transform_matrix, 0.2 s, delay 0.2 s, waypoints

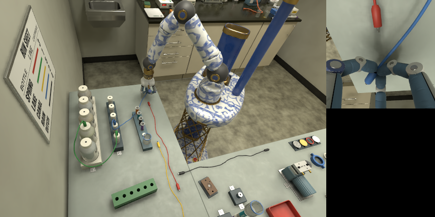R 110 -374 840, -7 -3 -100, 12 -99 2, 3, tips 0 -14 132, 1 1 132, -10 6 131. Base. Camera 920 17 1706, -64 -20 -74, -43 89 13
matrix: 0.991 0.117 -0.071 0.110 0.115 -0.993 -0.032 -0.374 -0.074 0.023 -0.997 0.840; gripper: 0.003; thumb: 0.000 -0.014 0.132; index: 0.001 0.001 0.132; middle: -0.010 0.006 0.131
base: 0.000 0.000 0.000

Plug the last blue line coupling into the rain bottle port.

matrix: 0.999 -0.016 -0.033 0.121 -0.018 -0.996 -0.082 -0.385 -0.032 0.082 -0.996 0.918; gripper: 0.000; thumb: 0.000 -0.012 0.130; index: -0.003 -0.002 0.129; middle: -0.008 0.004 0.130
